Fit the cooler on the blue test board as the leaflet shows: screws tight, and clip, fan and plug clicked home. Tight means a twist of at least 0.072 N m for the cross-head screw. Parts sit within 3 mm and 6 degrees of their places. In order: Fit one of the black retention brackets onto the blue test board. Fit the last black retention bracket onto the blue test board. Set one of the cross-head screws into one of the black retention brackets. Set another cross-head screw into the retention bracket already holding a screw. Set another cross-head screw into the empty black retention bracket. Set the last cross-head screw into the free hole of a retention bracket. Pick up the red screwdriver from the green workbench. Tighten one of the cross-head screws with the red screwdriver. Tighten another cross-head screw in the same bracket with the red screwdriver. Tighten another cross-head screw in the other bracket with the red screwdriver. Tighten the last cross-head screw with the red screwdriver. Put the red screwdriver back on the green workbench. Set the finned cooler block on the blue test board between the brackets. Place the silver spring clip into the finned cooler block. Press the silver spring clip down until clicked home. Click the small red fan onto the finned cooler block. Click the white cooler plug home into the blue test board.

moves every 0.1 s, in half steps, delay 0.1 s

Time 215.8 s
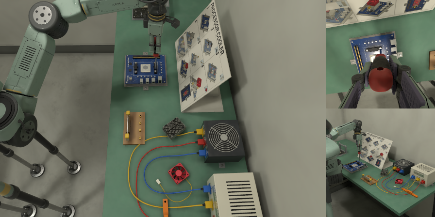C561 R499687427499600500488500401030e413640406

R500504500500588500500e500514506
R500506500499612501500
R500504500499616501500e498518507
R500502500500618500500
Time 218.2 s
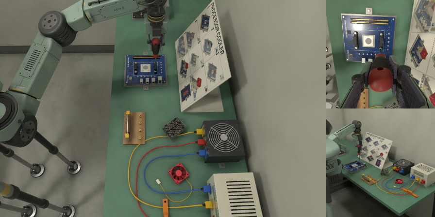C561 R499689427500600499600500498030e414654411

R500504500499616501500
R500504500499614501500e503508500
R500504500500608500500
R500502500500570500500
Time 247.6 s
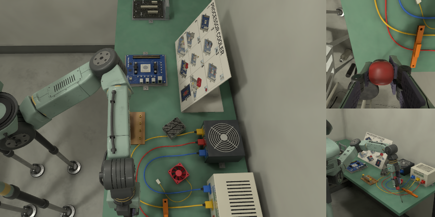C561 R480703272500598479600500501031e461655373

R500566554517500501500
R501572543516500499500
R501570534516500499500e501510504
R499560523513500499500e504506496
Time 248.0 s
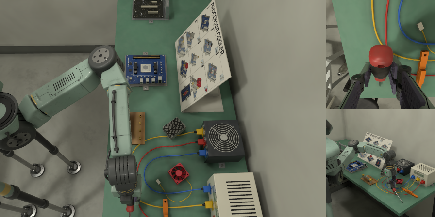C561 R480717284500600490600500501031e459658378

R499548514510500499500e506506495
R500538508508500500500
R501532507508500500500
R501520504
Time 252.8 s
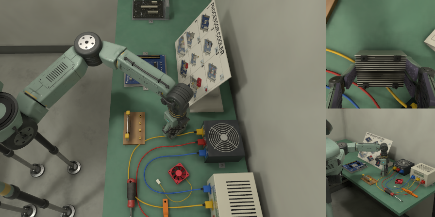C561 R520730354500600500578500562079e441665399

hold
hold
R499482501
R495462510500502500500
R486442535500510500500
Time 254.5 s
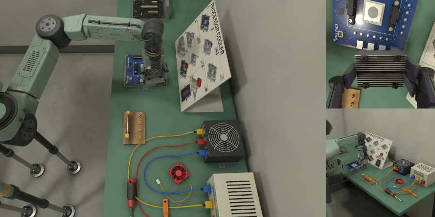C561 R496713412500600500598500521079e406662416

R463526593500520500500e467516508
R470526571501516499500
R481518544503510500500
R492508521
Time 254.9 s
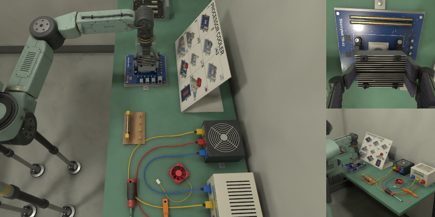C561 R488718431500600499600500507079e398666418

R498502507500502500500
hold
hold
hold
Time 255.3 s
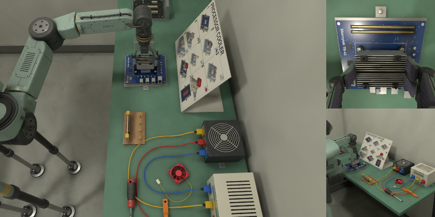C561 R487719433500600500600500505079e398667418

hold
R500508497
R500518497
R500524500
R501520501
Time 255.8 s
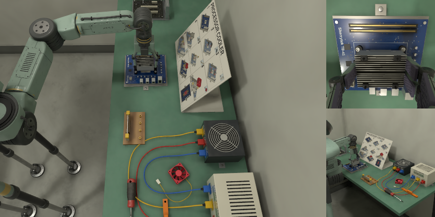C561 R487722433500600500600500505079e398668418

R500512500
hold
hold
hold
R500502500501500501510
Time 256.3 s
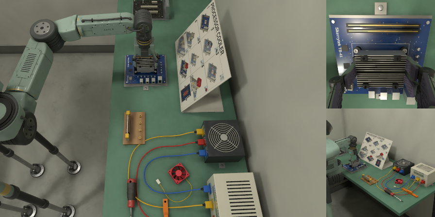C561 R487724433500600500600500505079e397669418

R500502500501500501508
hold
hold
hold
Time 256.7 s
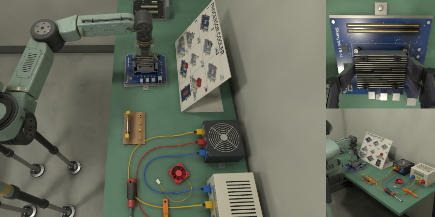C561 R487724433500600500600500505087e398669418

hold
R500480500
R500456500e499474496
R499426493e503462494
R495412480e498452491
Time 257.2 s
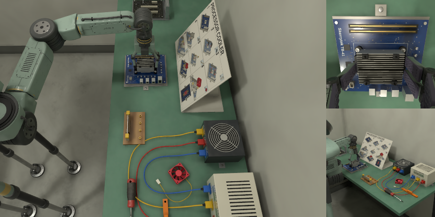C561 R487720433500600500600500505087e398667418

R488426443e486460494
R482454406500502500460e478470496
R477482383500502500460e475484499
R474498380499500501460e480488499
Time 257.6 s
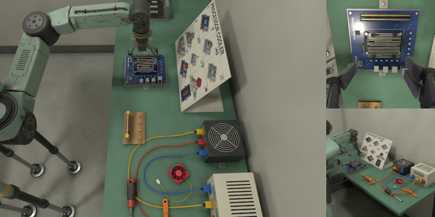C561 R485706422500600501600500504087e395659417

R474508380499500501460e486492499
R477510380497500500460e494496500
R476512379497500500460e501496499
R476512381499500501460e511494498
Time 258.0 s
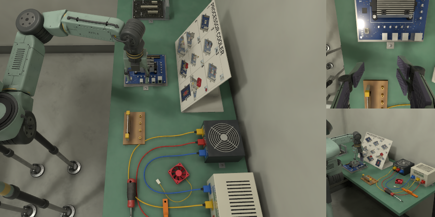C561 R480706397500600501600500504057e392657417

R476516381499500501467e520490495
R477522380e529494496
R478528387e533494494
R479530397e538498495
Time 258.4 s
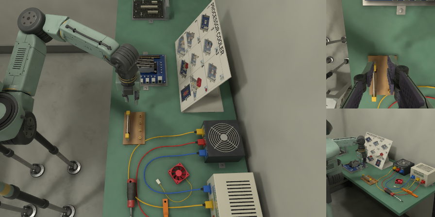C561 R475709373500600501600500504021e396655416

R485526424497502500500e531502496
R491520451
R494512476
hold
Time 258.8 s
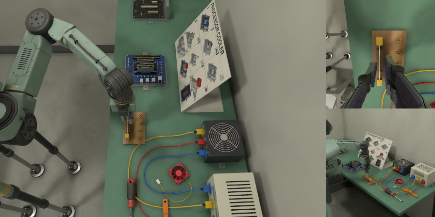C561 R472714356500600501600500503015e402654414

hold
hold
R501516501
R500530500
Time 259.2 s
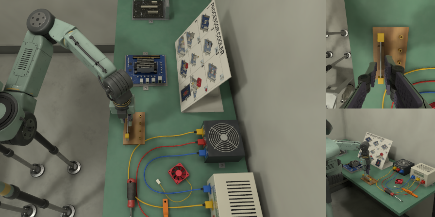C561 R471715355500600500600500503015e403655415

R500536500
R500532500
R500520500
hold
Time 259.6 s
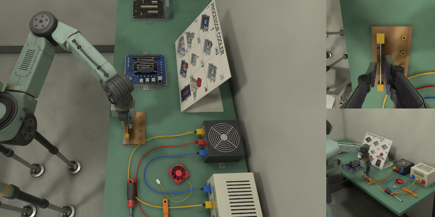C561 R471721355500600500600500503015e403658415

hold
R500500500500500500485
hold
hold
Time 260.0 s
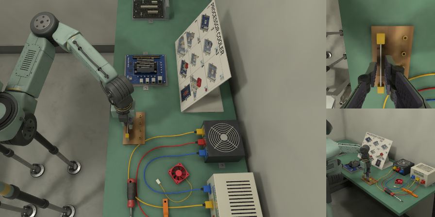C561 R471722355500600500600500503014e404659415

hold
hold
hold
R501478501e496482496
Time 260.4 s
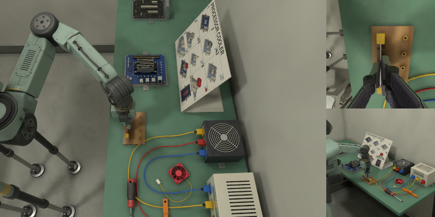C561 R471722355500600500600500503001e404659415

R504456510500494500500
R509446546500472500500
R516452586500448500500e455476501
R523464614500434500500e452478501
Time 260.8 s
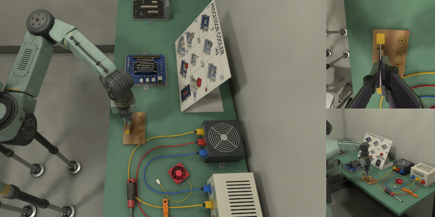C561 R472715359500600500599500511001e401655415

R525472626500428500500e460482498
R525482626501426501500e469486499
R527484630501424501500e480484496
R525484629503424500500e490486495
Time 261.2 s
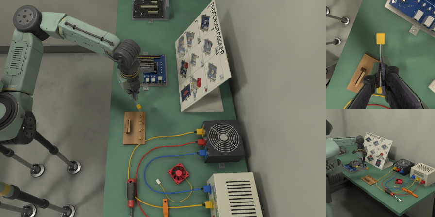C561 R477709384500600499582501557001e392651415

R525484626503426500500e499488496
R527484630501424499500e510490496
R527488627501426499500e521494497
R524496621503428500500e530500497
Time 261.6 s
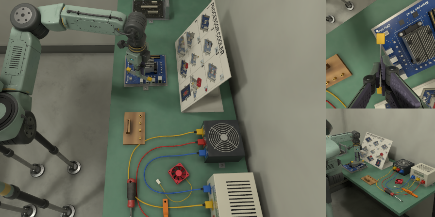C561 R482705411500600499540501592001e392649414

R523506609503434500500e536506497
R518522573503458500500
R508536533503482500500
R504528507
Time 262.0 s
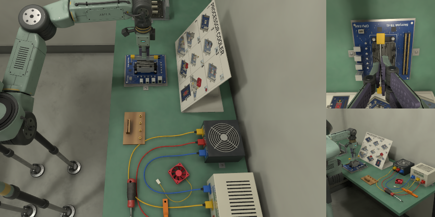C561 R486706432499600499497501600001e398651414

hold
hold
hold
R501510499
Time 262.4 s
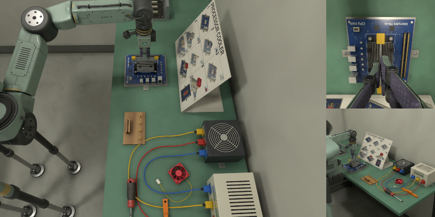C561 R487710433499600500496500600001e399652414

R501522499
R501528499
R500528500
R500524500
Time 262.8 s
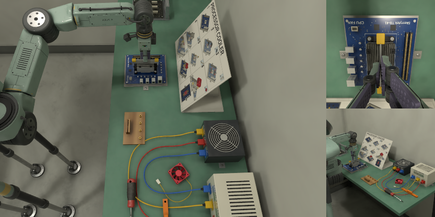C561 R487714433499600500496500600001e399654415

R500520500
R500514500e497500500
hold
hold
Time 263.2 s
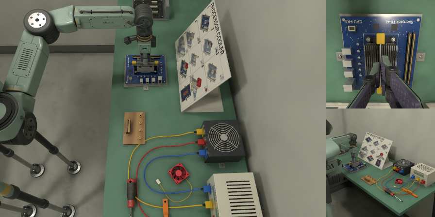C561 R487718433499600500496500600001e398656416

hold
R500498500500500500510
R500496500500500500504
R500496500
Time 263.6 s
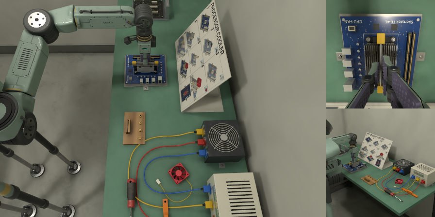C561 R487718433500600500496500600009e398656415

R500496500
R500494500
R500490500500500500490
R500494506
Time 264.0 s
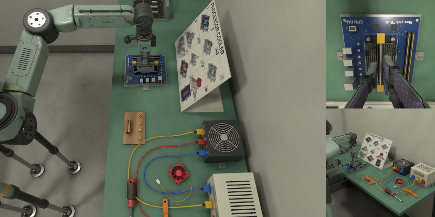C561 R487717433500600500496500600009e398655415

R498498513
R499504511
hold
R500504500
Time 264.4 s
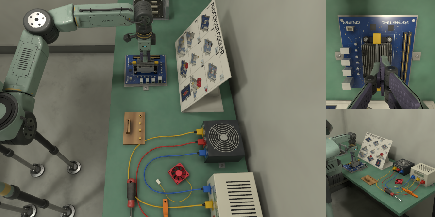C561 R487716435500600500496500600000e398655415

hold
hold
hold
R500506500
R501512499
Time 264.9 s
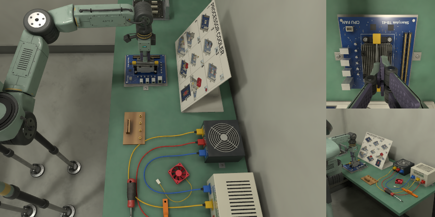C561 R487717435500600500496500600000e398656415

R500516500
R500518500
R500522500
R500526500
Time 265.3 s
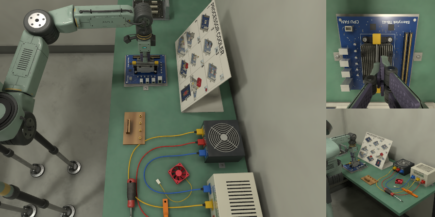C561 R487718435500600500496500600000e398657416

hold
hold
hold
R501502499
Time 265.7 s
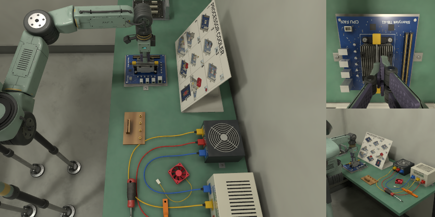C561 R486718435500600500496500600000e398657416

R501478499e500482494
R501436499e501464489
R502404490500502500540e505452485
R512422451500510500540e508460485
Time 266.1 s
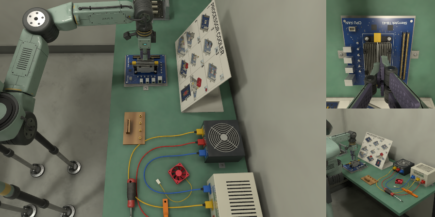C561 R487710435500600500496500600000e399654415

R525466409500520500540e512474489
R533498385500526500540e520488492
R537508377500528500540e528510498
R535514378500526500540e540528502
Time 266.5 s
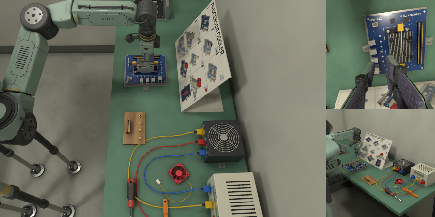C561 R492703416500600500510500599026e401647412

R534518380499526501540e544524498
R534518380497526500536e550510490
R534518380499526499500e554506485
R535518378500528500500e560504480
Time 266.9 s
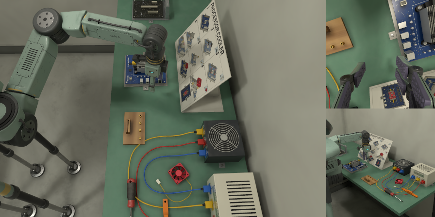C561 R499707391500600500529500596062e410651412

R534518380499528501500e565504476
R534518383497526500500e566504472
R532518381499526499500
R532520381500526500500
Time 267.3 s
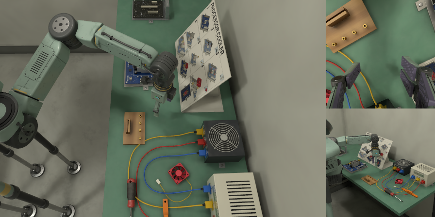C561 R507710366500600500547500588075e424652407

R534520380500526500500e577510454
R535520381499526499500e576506447
R534520383499526499500e575510443
R534522380499526499500e575516437
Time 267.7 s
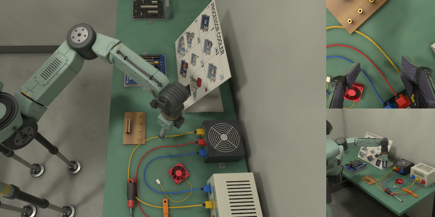C561 R514714341500600500563500578075e440654397

R534524383500526500500e572518431
R531524388499526499500e565516429
R527522399499524499500e557516432
R522518420499518499500e542514445
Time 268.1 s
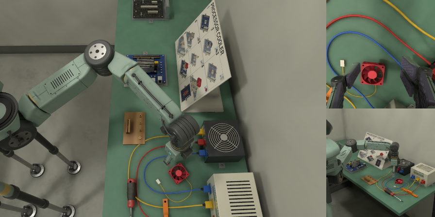C561 R520719317499600500577500564075e455657383

R515512448499510499500
R508506476
R502502493500502500500
hold
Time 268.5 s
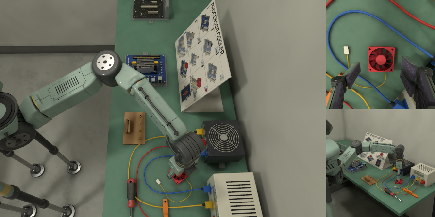C561 R523722307500600500581500559075e462659374

hold
R500520503
R500542503
R501552501
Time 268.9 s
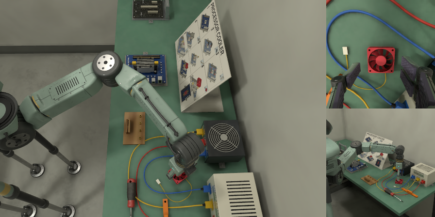C561 R523724308500600500581500559075e462660374

R500546500e501520504
R499528499e500510503
Re499500501
hold
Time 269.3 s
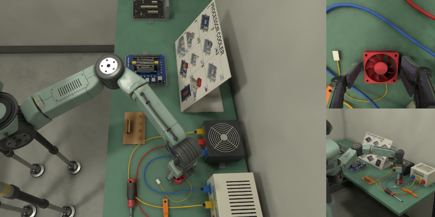C561 R523732308500600500581500559075e463664374

R500500500500500500478
hold
hold
hold
